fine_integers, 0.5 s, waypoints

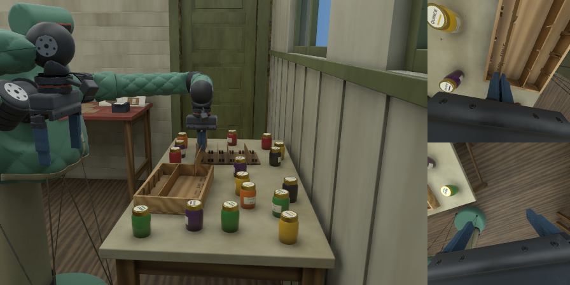R 484 -626 313, 0 0 -100, 0 -100 0, 110. L 668 13 149, 0 1 -100, -100 -4 0, 2. Base. Camera 893 -1303 526, -13 96 -26, 99 14 0
48425,-62556,31341,-31392,-14,53,11000,66797,1332,14949,-22671,21704,70,195,0,0,0

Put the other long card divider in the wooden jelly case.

48406,-62504,31383,-31403,-16,23,11000,63033,-8570,14985,-22438,21957,-39,0,4,0,2
